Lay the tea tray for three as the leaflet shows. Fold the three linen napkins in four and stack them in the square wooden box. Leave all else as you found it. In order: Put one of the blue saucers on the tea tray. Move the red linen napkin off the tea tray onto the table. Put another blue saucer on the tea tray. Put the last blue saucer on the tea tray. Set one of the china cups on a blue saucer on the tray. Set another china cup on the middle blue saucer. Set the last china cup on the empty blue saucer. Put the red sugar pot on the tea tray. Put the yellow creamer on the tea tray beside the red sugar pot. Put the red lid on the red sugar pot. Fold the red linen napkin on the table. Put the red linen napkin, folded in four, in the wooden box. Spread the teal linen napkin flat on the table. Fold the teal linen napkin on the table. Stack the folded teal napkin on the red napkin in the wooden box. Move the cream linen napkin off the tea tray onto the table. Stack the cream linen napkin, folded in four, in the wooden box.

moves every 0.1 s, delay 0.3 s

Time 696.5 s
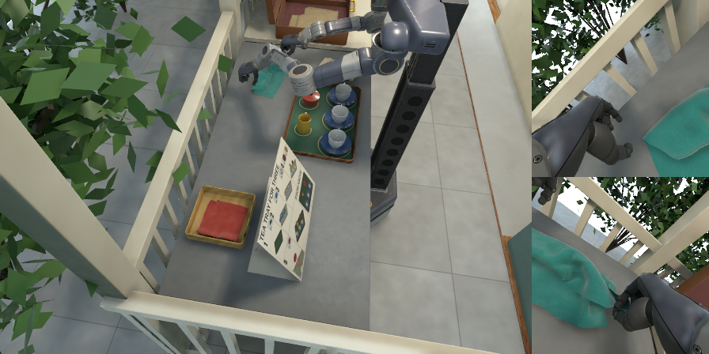C555 R521804658478597509410477536000t516540623i518551624m507545563r490543555l478542550e631762668 L472796601496600500593504464027t515482624i515424626m507456574r490460566l478461560e528725520

R504502498
hold
R501500499
R501500499500500501500
hold
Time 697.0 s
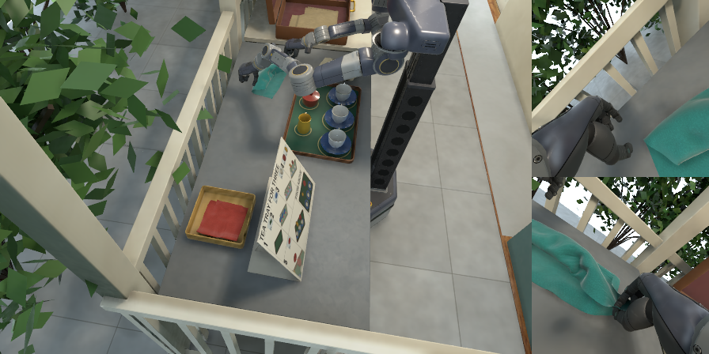C555 R523806657478597509410476536000t516540623i518551624m507545563r490543555l478542550e634762667 L472796601496600500593504464027t515482624i515424626m507456574r490460566l478461560e528725520

hold
hold
R498496501
R494493502500499499500
R489488504500498498500
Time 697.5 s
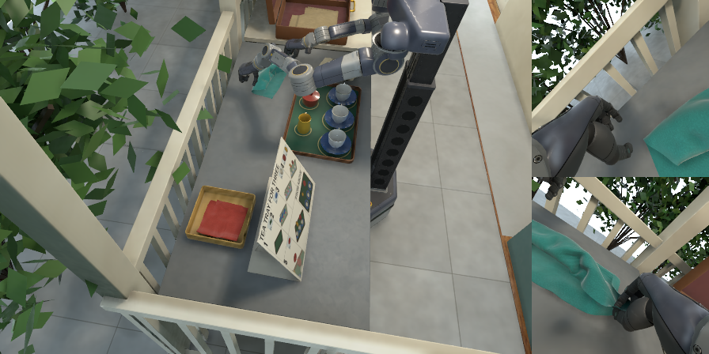C555 R523806657477597509410476536000t516540623i518551624m507545563r490543555l478542550e634762667 L472796601496600500593504464027t515482624i515424626m507456574r490460566l478461560e528725520

R485483505500498498500
R483481506499498497500
R481480507499498497500
R479481508499498498500
R478484507499498498500
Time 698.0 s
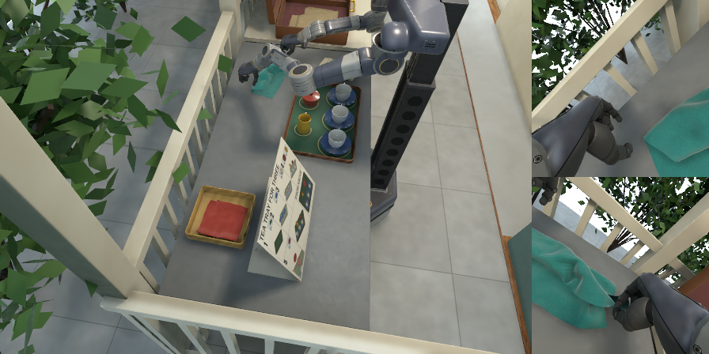C555 R515798660482598507408480533000t515540623i518551624m507545563r490543555l478542550e626760672 L472796601496600500593504464027t515482624i515424626m507456574r490460566l478461560e528725520

R476489507499498497500
R474493508499498497500e468483513
R473496508500498498500e469483511
R473498508500499498500e470485506
R475502507499499498500e472487502
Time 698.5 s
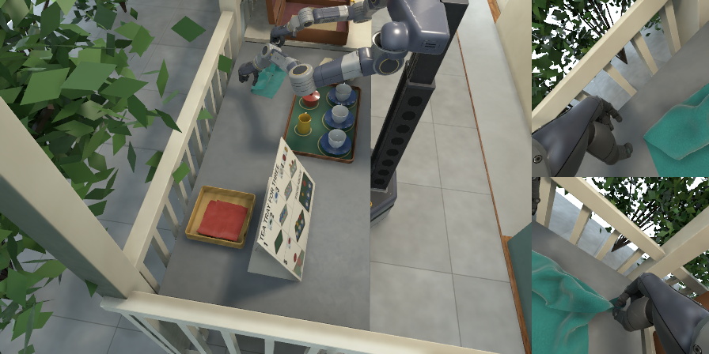C555 R502792665487599504406487530000t515540623i518551624m507545563r490543555l478542550e610752680 L472796601496600500593504464027t515482624i515424626m507456574r490460566l478461560e528725520

R476506506499499498500
R477511505500499499500
R478514504500499499500 L501499499
R480516503500499499500
R482515502500499499500
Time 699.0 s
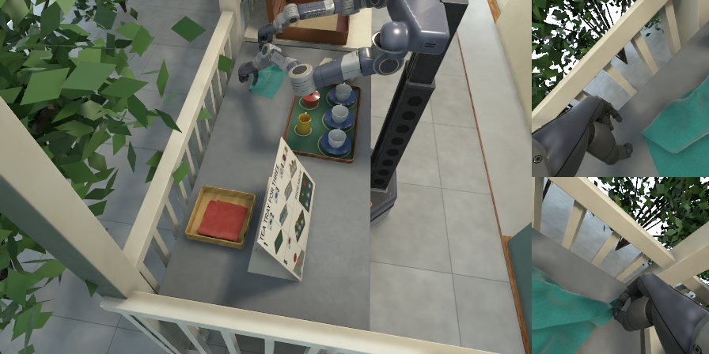C555 R488796669492600503404491528000t515540623i518551624m507545563r490543555l478542550e595746681 L472796601496600500593504464027t515482624i515424626m507456574r490460566l478461560e528725520

R487511502
R492506501
R497502500
hold
hold
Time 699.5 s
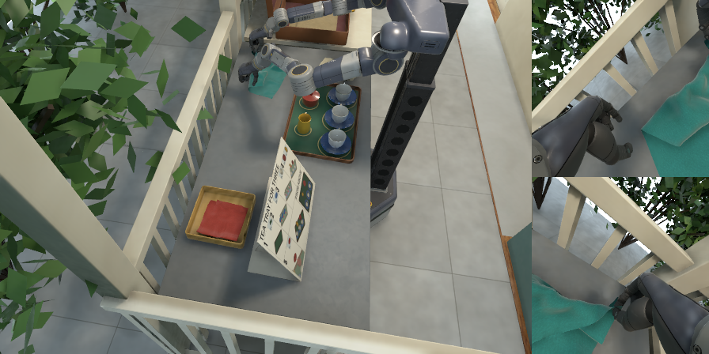C555 R480803670493600502404493527000t515540623i518551624m507545563r490543555l478542550e586744678 L472796601496600500593504464027t515482624i515424626m507456574r490460566l478461560e528725520

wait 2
Rt500500499i499501500m500500502r500499502l500499501
Rt500491501i498511501m500499506r500498506l501498505
Rt500485501i498517501m500497508r500499506l501498508
Rt500486501i498516501m500499508r500498508l501498506
Rt500491501l500499504
Rm500500502l500500502
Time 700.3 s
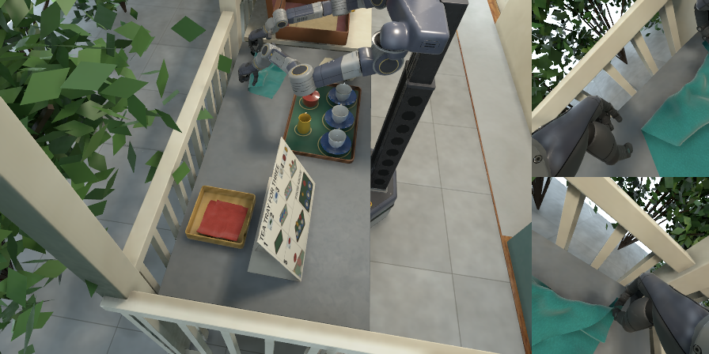C555 R480803670493600502404492527000t515535623i516557624m507544567r490542559l478540554e586744678 L472796601496600500593504464027t515482624i515424626m507456574r490460566l478461560e528725520

Rm500500502
hold
hold
hold
R502494499t500499500i500501500 L503499499i500499500
R504489498t500496500i500504500 L506499498t500502500i500498500
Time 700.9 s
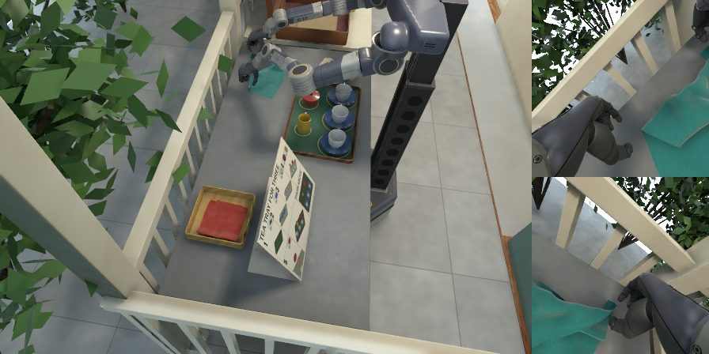C555 R480803670493600502404492527019t515523625i515570625m507543574r490540566l478539559e586744678 L472796601496600500593504464027t515482624i515424626m507456574r490460566l478461560e528725520

R508483498e503494507 L511500497
R513479496500500499500t500496500i500503500 L516501497t500503500i500497500
R522482493t500496500i500504500 L521501497i500498500
R531489489499500498500 L525503495500500499500t501503500i500498500
R538496487499500498500t500496500i500504500e526509505 L528504495e502503491
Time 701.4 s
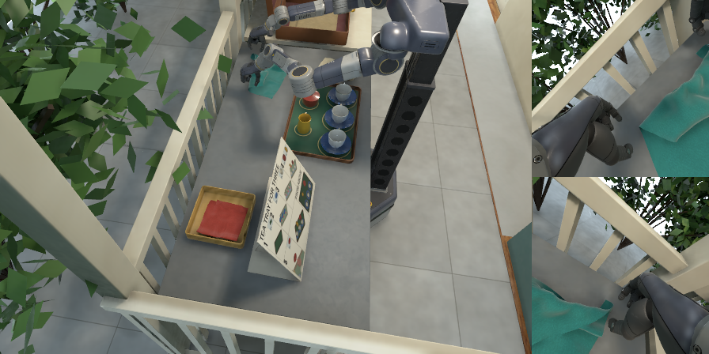C555 R483796669493600502404493527024t515520625i515574625m507543574r490540566l478539559e589743681 L476796600496600500593504464030t514484624i515422626m506456574r490460566l478461560e528726517

R542501485499500498500t500497500i500503500e530511503 L528505495t500502500i500498500e502503492
R543503485499500497500t500496500i500504500e530512500 L527505495e503505493
R539503486t500497500e527510498 L525505495499500499500t500501500
R529503489500500498500t500497500 L519503497
R519502492i500501500 L513502498500500499500
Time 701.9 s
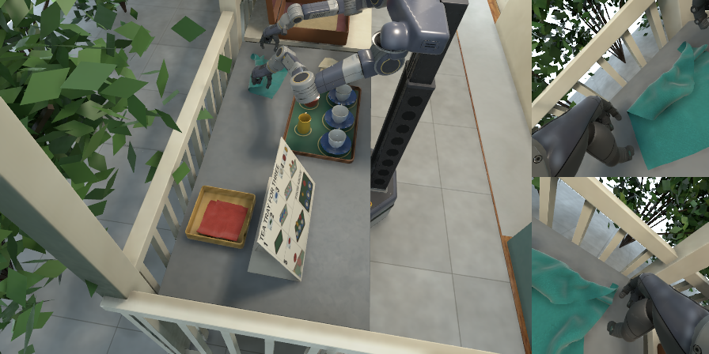C555 R503794662496600501404496527032t515514625i515579625m507543574r490540566l478539559e605748682 L491798598496600500593503464035t515487624i515419626m506456574r490460566l478461560e530728512

R509501496 L506501498
R503500498
hold
hold
R501503499500499501500t500499500i500502500 L501502500
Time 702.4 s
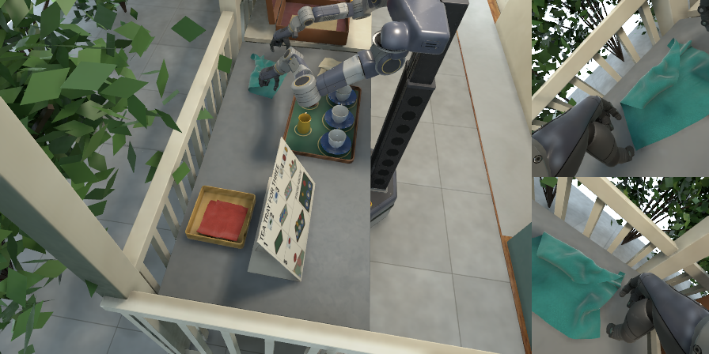C555 R512795659498600501404498527036t515512625i515581625m507543574r490540566l478539559e612751681 L496799596498600499593502465035t515488624i515419626m506456574r490460566l478461560e531730510

R501508499501498503500t500496500i500504500 L502506500t500498500i500501500
R501513498501496505500i500504500 L502512500t500499500
R501517497501495507500t500496500i500503500 L501515500500501500500t500499500
R501518498502496508500t500496500i500504500 L501516500i500501500
R501517498502497506500 L501514500
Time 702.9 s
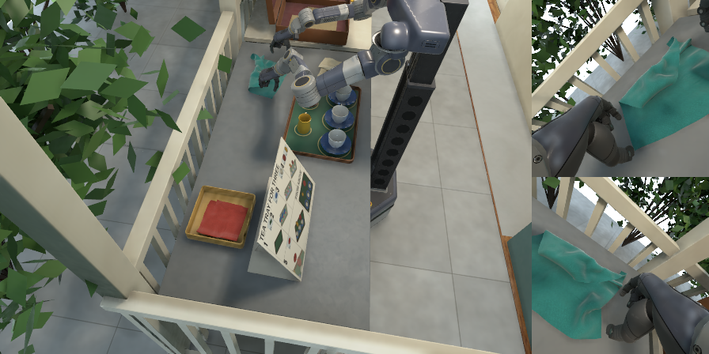C555 R512799659494600501403494524040t515509625i515585625m507543574r490540566l478539559e615753680 L497802597498600499593502464034t515487624i515419626m506456574r490460566l478461560e531731511

R501513498501498504500 L501510499500500500500
R501509499 L501507499e499500503
R501506499 L501504499e499499503
R501503499 L500501499
hold
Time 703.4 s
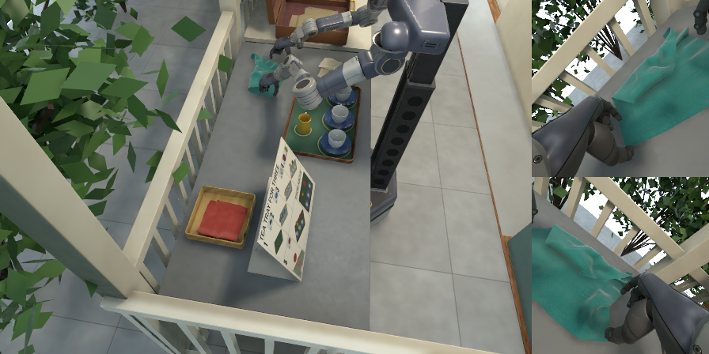C555 R512807658484599503403484519046t515505625i515589625m507543574r490540566l478539559e621758675 L497809597498600499593501464033t515487624i515420626m506456574r490460566l478461560e533734512

L501500499
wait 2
R501501500 L501500500
R501502500 L501502500
R501503499 L501502499
R500503499 L500502499
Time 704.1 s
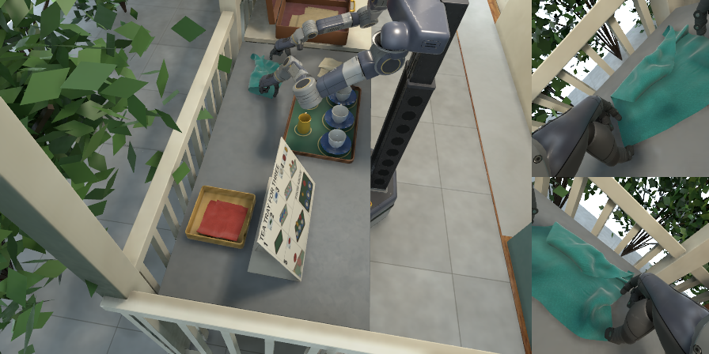C555 R512808658485599503403484519046t515505625i515589625m507543574r490540566l478539559e621758675 L497810597498600499593501464033t515487624i515420626m506456574r490460566l478461560e533734513

L500501499
hold
hold
hold
Rt501500499
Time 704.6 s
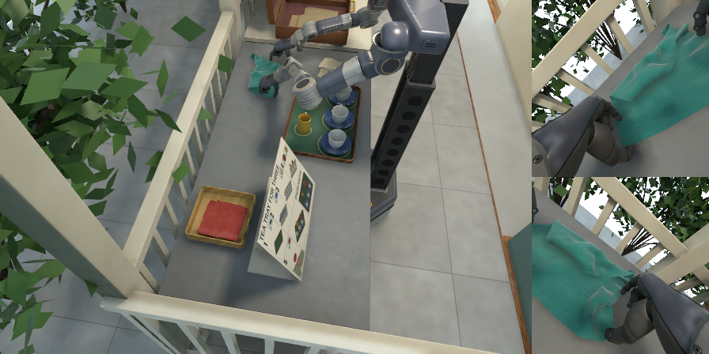C555 R511810658485599503403484519046t515505624i515589625m507543574r490540566l478539559e621758674 L497811597498600499593501464033t515487624i515420626m506456574r490460566l478461560e533735513

R501500499 L501500499
hold
R501500499 Lt500499501
Rt500500501
hold
L501501499500500500500
hold
R501501500e498498504 L500501500
R503501500t500499500e500498504 Lt500495499i500505499m500500499l501500499
R505501500e503500501 L499501500t501490498i501510499m500500497r500500497l501500497
R506501500e505500499 L498501500t501488498i501510499
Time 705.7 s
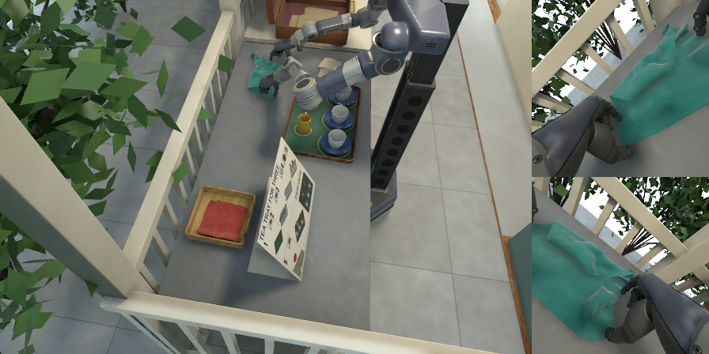C555 R512810658485599503403484519046t515506625i515589625m507543574r490540566l478539559e620758675 L497811597499600499593501464032t515486625i515420626m506456574r490460566l478461560e533735513

R506501500e506500498 Lt501489498i501509499m500500497r500500497l501500497
R506501499t500497499e506501498 L499500500t500492499i500507499m500500497r500500497l500500498
R507501499e505501499 L499500500t500494499i500506499m500500497r500500497l500500498
R507500500e505501500 Lt500495500i500505500m500500497r500500497l500500498
R506500500t500497500e505500499 L499499500t500496500i500504500m500500497r500500497l500499498
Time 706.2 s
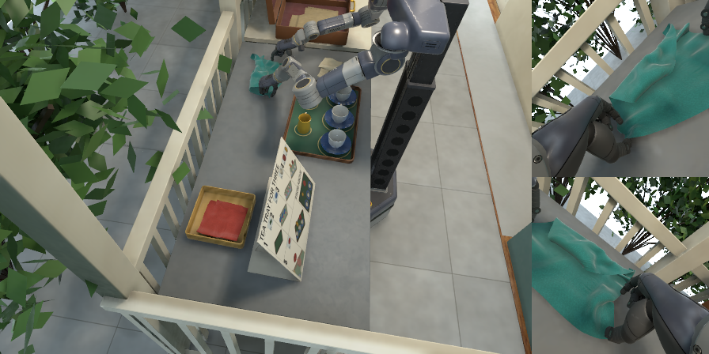C555 R514810658485599503403484519045t515507625i515589625m507543574r490540566l478539559e623758675 L496811597498600499593501464013t516473623i516433624m507456570r490460562l479461556e533735514

R506500500e505500499 L499499500t500496500i500504500m500500497l500499498
R506500500e505500499 L499500500t500496499i500505499m500500497r500499498l500499498
R506500499e505500500 L499500500t500497500i500503500m500500497l500499498
R506500500e505500500 L499499500t500497500i501503500m500499498
R506500500e505500500 L499499500t500497500i501503500r499499499l500499499
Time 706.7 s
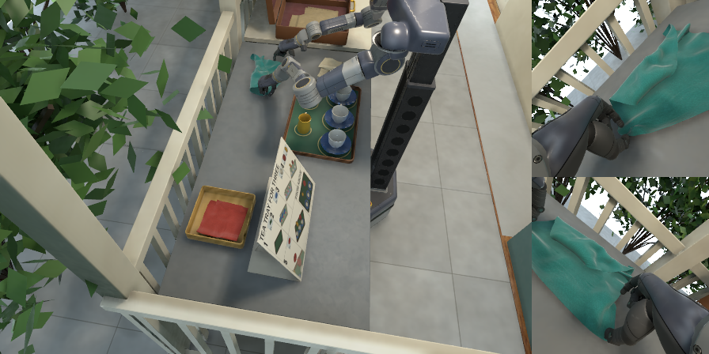C555 R517810658485599503403484519047t515504624i515589625m507543574r490540566l478539559e626758675 L495811598498600499593501464004t516467622i516439624m507456565r491460558l479460553e533735514

R506500500t499499500e505500500 L499499500t500497499i500504499
R506500500e505499500 L499500500t500496499i500504499r499499499
R506500500e504499499 L499500500r500498499
R506500500e505500499
R506500499t500499500 L500500500t500497500i500503500
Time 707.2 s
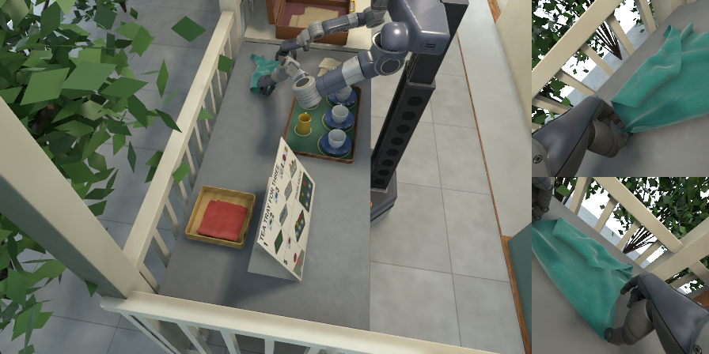C555 R520810658485599503403484519047t515505624i515589625m507543574r490540566l478539559e629757675 L494811598498600499593501464000t516462622i516443623m507455563r490459557l478458551e532735515

hold
Rt501499500
L500500499
Rt501499500 Lt500499500i500501500
Lt499500500i500499500m500500502r500500501l501501501
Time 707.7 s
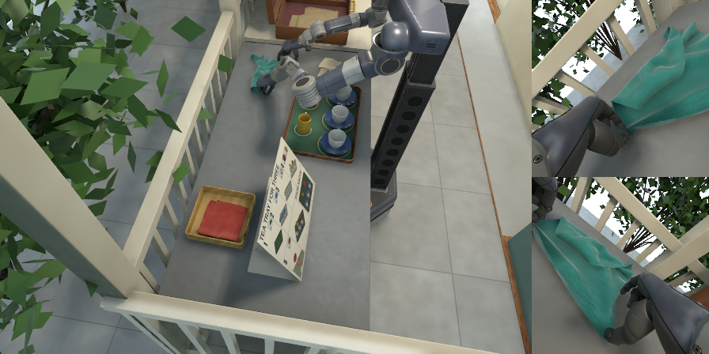C555 R522810658485599503403484519046t516505624i515589625m507543574r490540566l478539559e631757674 L493811598498600499593501464000t516462623i516444624m507455563r490457556l478458551e532735515

Rt502499500 Lt500501501m500501503r500501503l501501502
Lt499500500m500501504r500501504l501501503
Lt500495499i500504499r500501502
Lt501494498i501506498m500499499r500500499l500500499
Lr500499497
Lm500500497
Lm500500498l500499499
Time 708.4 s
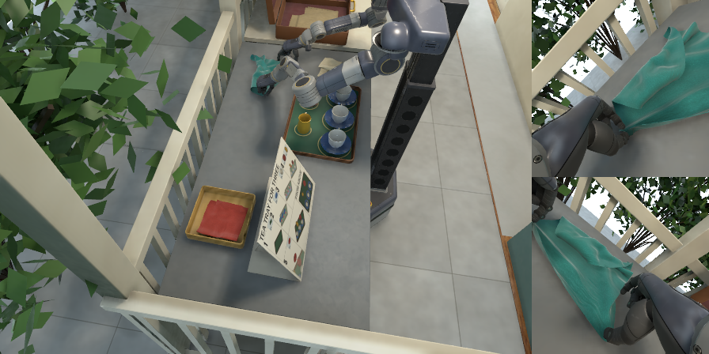C555 R522810658485599503403485519047t517505624i515589625m507543574r490540566l478539559e631757674 L493811598498600499593501464000t516462623i516444624m507456566r490458559l479459553e532735515

Lr499499499l500499499
R501501499500499500500t499501500i500499500 Lt500495499
R502501498500497499500t499506500i501494500m500500499 Lm500499499
R502502497500495497500t499510500i501490500m500500497r500500497l501500497 Lr500500499
R502502497500494496500t499512500i501488500
R502502498500493497500t499512500i500489500m500500497r500500497 Lt500495498
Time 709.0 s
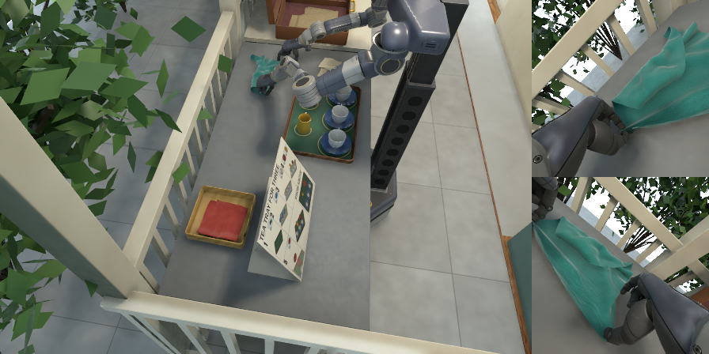C555 R522810658485599503403485518046t517505624i515588625m507543574r490540566l478539559e630756676 L493811598498600499593501464000t516462623i517445623m507455563r490457557l478458551e532735515

R502501498500493497500t500510499i500492499m500500497r500500497l501501498
R502501498500494496500i500494499m500500497l501501498
R502501497500494496500t500504500i500497500m500500497r500500497l500500498
R502500497499493497500l500500498
R503500497499493497500t500499501i500501501m499500500r500501500l501500500
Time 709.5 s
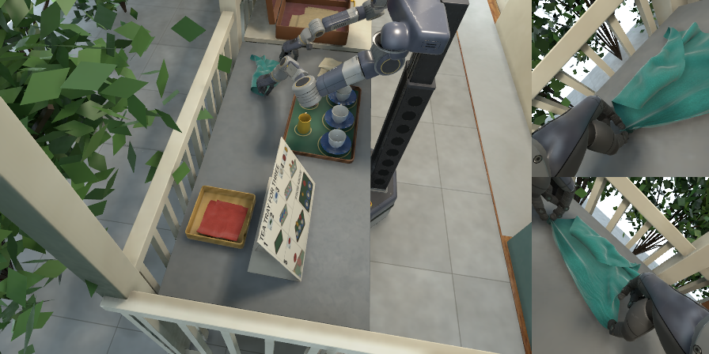C555 R523811657492600501400492506022t516521624i516572625m507544570r490540562l479540556e626749683 L493811598498600499593501464000t516461623i517445623m507454563r490457556l478458551e532735515

R503501498500494497500t500496500i500504500m500500504r500500502l500499503
R502501499500497498500t499494500i499506500m500500506r500501505l500499504
R501500499500499499500t499493500m500500506
Rt499494501r500501503
Rt500495501r500500502l500500502
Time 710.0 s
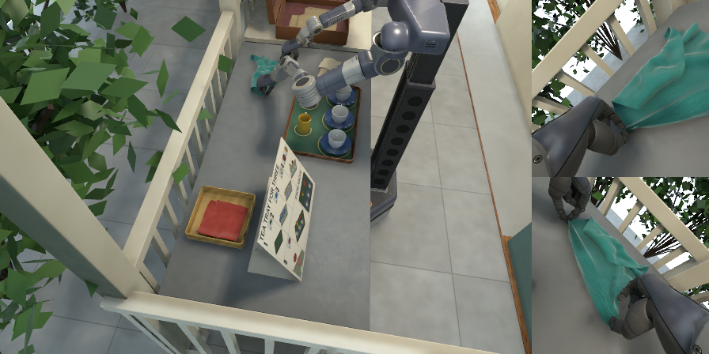C555 R524811656499600500400499494022t515522624i516574625m506543571r490540562l479539557e621743688 L493811598498600499593501464000t516461623i517445623m507455563r490457556l478458551e532734515

Rt500496501
Rt500499500
R500500500t500506500i500496500m500500499l501500500
R499500500t500511498i501491499m500500497r500500497l501501498
R499500499t500511498i501490499
R499500499t500510499i501491499m500500497r500500497l501500497
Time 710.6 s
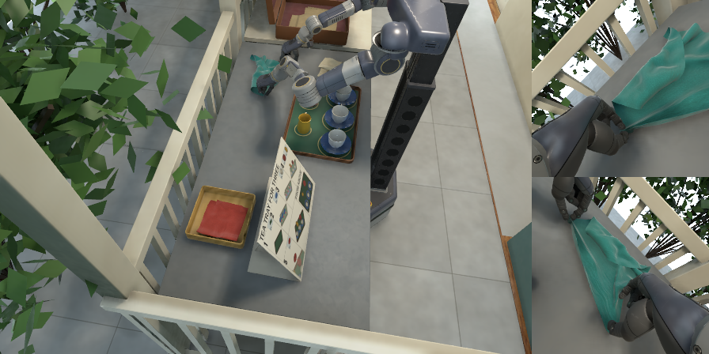C555 R524811656499600500400499494025t515519624i515574625m506543574r490541566l479539559e621742688 L493811598498600499593501464000t516461623i517445623m507454563r490457556l478458551e532735515

R498499499t501507499i501494499m500500497r500500497l501500498
R498499499i500495499m500500497l500500498
R499499499t500505499i500496499m500500497r500500497l500500498
R499499498i500497500m500500497r500500497l500500498
R499499499t500503500i500497500m500500497l500501498
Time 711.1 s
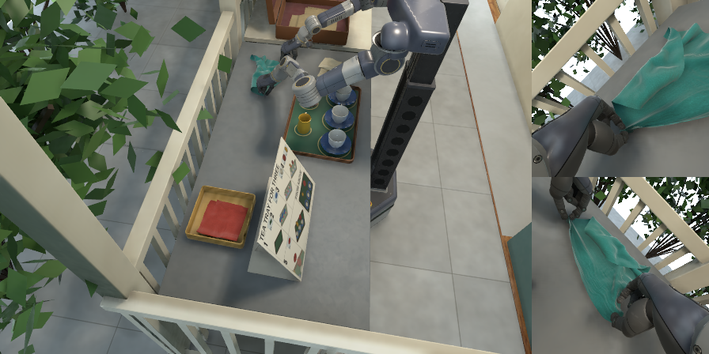C555 R523811656499600500400499494006t516532622i516563623m506543569r490541561l479540555e620743688 L493811598498600499593501464000t516461623i517445623m507454563r490457556l478458551e532735515

R499500499t500503500i500497500m500500497r500501497l500501498
R498499499t500503500i500497500l500501498
Rt500504500i500497500m500501498l500501498
R499499499i500497500r499501499
R499500499t500503499i500496499l500501499
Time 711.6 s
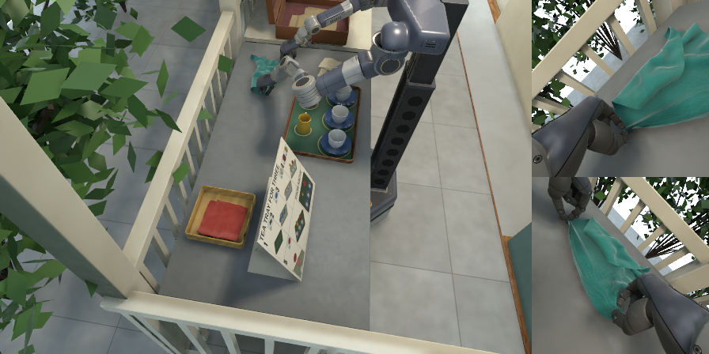C555 R522811656499600500400499494000t516537622i516559623m506543564r490541557l479541552e619743688 L493811598498600499593501464000t516461623i517445623m507454563r490457556l478458551e532734515

Rt500503499i500496499m500501499r500501499
Rr500501499
Rt500501500i500498500
Ri500499500
Rt500500501i500500501m500500501
Rt500499501i500501500m500500502r500500501l501499501
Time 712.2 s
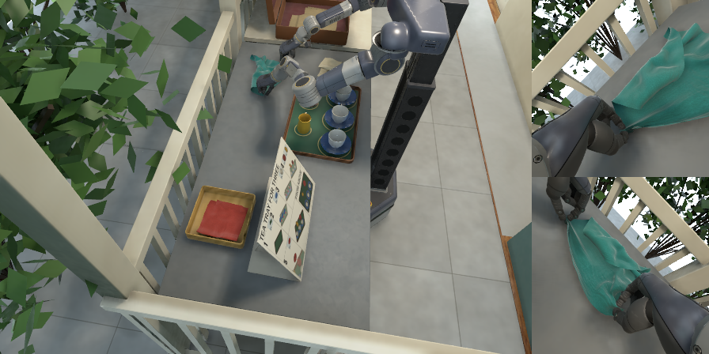C555 R521812656499600500400499494000t516539622i516556624m506545562r490543556l478542551e618743688 L493811598498600499593501464000t516461623i517445623m507454563r490457556l478458551e532734515

Rt500500501m500499503r500499503l501499502
Rt500505499i501495498r500500502
Rm500501500r500501500l500501500
Rm500501499r500501498
Rm500501498
Rl500500499
Ri500495499
R500499499
R500496499500501500500t500505498 L501498499
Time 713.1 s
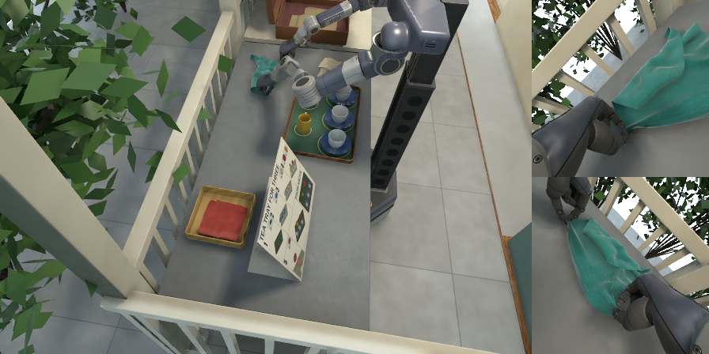C555 R521812656499600500400499494000t516540623i517555624m507545563r490543556l478542551e618743688 L493811598498600499593501464000t516461623i517445623m507454563r490457556l478458551e532734515

R500494499i501495498 L500495499500499500500
R499490499500502500500t501506498 L499490499
R498485498500503501500 L500485499500498500500
R498482498501503501500 L500482499
R497481498500504500500 L499481498500498501500e496490498
R496480497500504500500 L500480497501497501500e496490498
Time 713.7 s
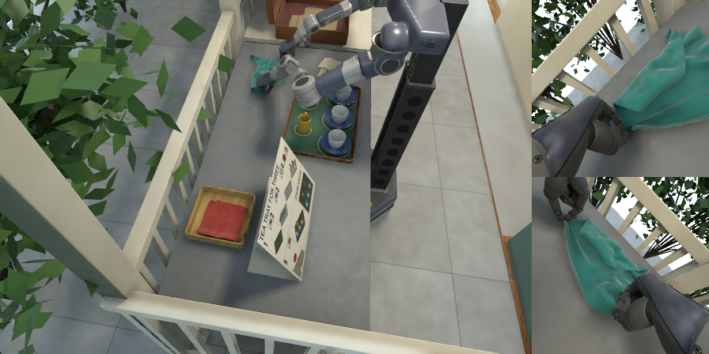C555 R521808656499600500400499497000t516540623i517555624m507545563r490543556l478542551e618743688 L493808598498600499594501465000t516461623i517445623m507455563r490457556l478458551e532733514

R494479498500504501500 L501479497501497501500e497492497
R493477498500504502500 L501478496500497501500e497492497
R492477498500504501500e489493504 L501477496500496501500e497491497
R492477499501504501500 L502477496500496501500e497490497
R491477499501503501500 L502477496500497501500e497490497
